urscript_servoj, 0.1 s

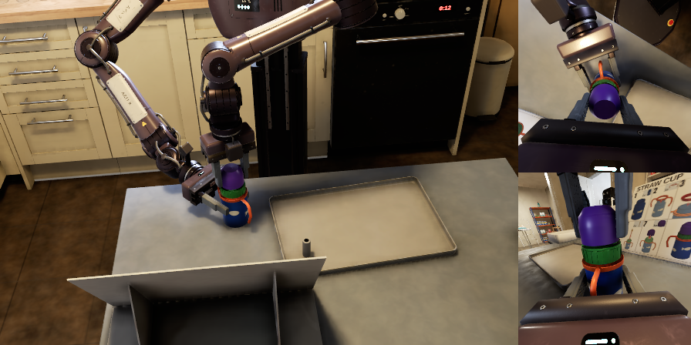R joints 44 43 -99 86 28 21 -123, 507 -14 59, 50 86 -9, 87 -50 0, 60. L joints 99 4 -112 77 -72 13 18, 508 -13 136, 0 1 -100, -58 82 0, 53. Torso joints 781. Base. Camera 1483 274 974, -75 -17 -63, -18 98 -5
servoj([0.7613, 0.7587, -1.7318, 1.5032, 0.4926, 0.3624, -2.1548]) # right
rq_move(116) # right
servoj([1.7329, 0.0728, -1.9485, 1.3398, -1.2515, 0.2316, 0.3191]) # left
rq_move(133) # left
set_torso([0.781])
set_base([0.000, 0.000, 0.0000])

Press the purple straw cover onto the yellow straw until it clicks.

servoj([0.7602, 0.7578, -1.7318, 1.5008, 0.4928, 0.3627, -2.1547]) # right
rq_move(137) # right
servoj([1.7298, 0.0717, -1.9469, 1.3337, -1.2544, 0.2312, 0.3350]) # left
rq_move(156) # left
